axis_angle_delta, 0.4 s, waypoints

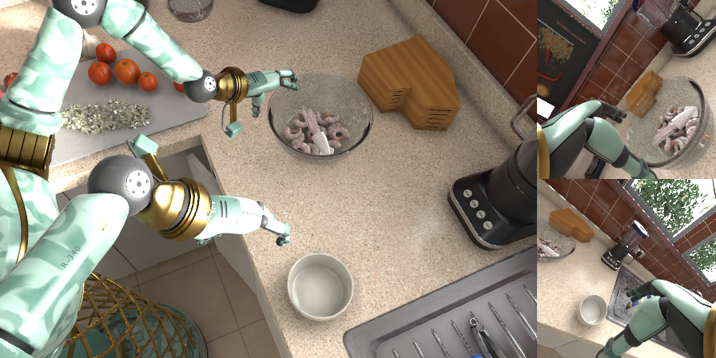R 393 18 326, 0 0 -100, 100 0 0, 81, tips 13 -10 103, 18 89 104, 3 90 105. L 468 375 157, 25 24 -94, -85 -41 -34, 81, tips 13 10 103, 18 -89 104, 3 -90 105. Camera 416 -180 835, 3 48 -88, 100 -8 0

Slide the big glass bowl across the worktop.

right position: 0.0 0.0 0.0; rotation: 0.47 -0.88 -0.10 0.1
left position: -0.5 -4.3 -1.4; rotation: -0.80 0.56 -0.20 12.8
